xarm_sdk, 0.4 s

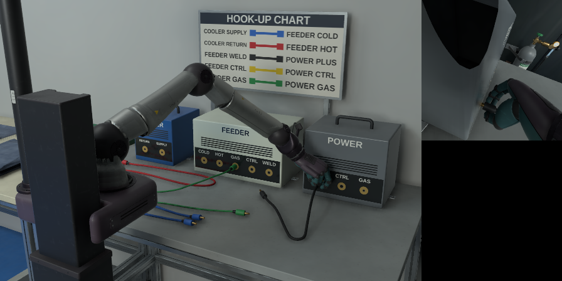R 687 -376 880, 36 -1 -93, -1 -100 1, 17, tips 14 30 124, 24 62 125, 7 62 125, -10 43 56, -22 41 51. Base. Camera -830 -843 1547, 82 48 -31, 50 -86 -2
arm.set_servo_cartesian([687.4, -375.8, 879.7, 179.6, -21.1, -0.7])
arm.set_gripper_position(154)
arm.move_thumb(14.2, 29.7, 124.5)
arm.move_index(23.7, 61.9, 124.9)
arm.move_middle(6.8, 62.4, 125.4)
arm.move_ring(-10.2, 42.8, 55.6)
arm.move_little(-21.9, 41.5, 50.6)
base.move(0.0, 0.0, 0.0)

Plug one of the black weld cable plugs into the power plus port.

arm.set_servo_cartesian([681.1, -374.2, 879.7, 179.9, -38.0, -0.1])
arm.set_gripper_position(182)
arm.move_thumb(14.2, 28.5, 124.3)
arm.move_index(23.7, 63.4, 124.9)
arm.move_middle(6.7, 63.8, 125.4)
arm.move_ring(-10.4, 43.0, 55.3)
arm.move_little(-21.4, 41.3, 50.8)
base.move(-0.1, 0.0, 0.0)
